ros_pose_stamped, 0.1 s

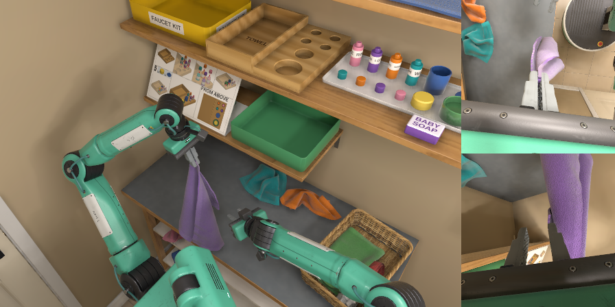R 389 124 319, 29 79 -53, -94 33 -3, 28. L 371 263 503, 14 -18 -97, -98 9 -16, 3. Base. Camera -182 -349 1362, 54 45 -71, 62 -79 -4
right_pose: {position: {x: 0.3891, y: 0.1235, z: 0.3187}, orientation: {x: -0.513, y: 0.710, z: 0.269, w: 0.402}}
right_gripper: {position: 0.0283}
left_pose: {position: {x: 0.3707, y: 0.2628, z: 0.5032}, orientation: {x: 0.665, y: -0.738, z: 0.113, w: 0.008}}
left_gripper: {position: 0.0029}
base: {forward: 0.0000, left: 0.0000, turn_left: 0.000}

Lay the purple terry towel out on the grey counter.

right_pose: {position: {x: 0.3957, y: 0.1495, z: 0.3195}, orientation: {x: -0.521, y: 0.687, z: 0.304, w: 0.406}}
left_pose: {position: {x: 0.3684, y: 0.2630, z: 0.5033}, orientation: {x: 0.668, y: -0.735, z: 0.117, w: 0.008}}
left_gripper: {position: 0.0002}
base: {forward: 0.0000, left: 0.0001, turn_left: 0.001}
